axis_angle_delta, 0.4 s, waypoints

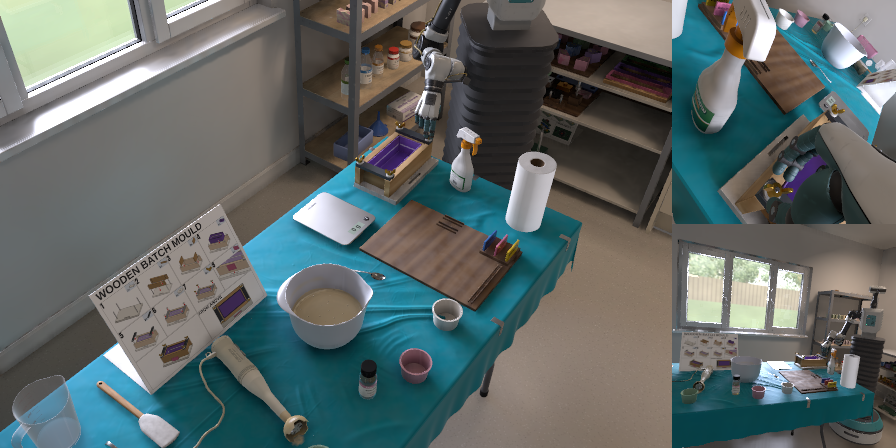R 393 -331 126, 0 0 -100, 95 -32 0, 23, tips 14 28 124, 23 65 125, 6 66 125, -10 39 63, -21 39 57. Base. Camera 2297 -713 1434, -74 2 -67, 3 100 0

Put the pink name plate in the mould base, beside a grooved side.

position: 0.1 0.0 0.3; rotation: -0.62 0.74 0.26 0.3; gripper: 2.4; thumb: 0.1 -0.1 0.1; index: 0.0 0.0 0.0; middle: 0.0 0.1 0.0; ring: 0.0 0.1 0.3; little: 0.0 0.0 0.2
base: 0.0 0.0 0.0
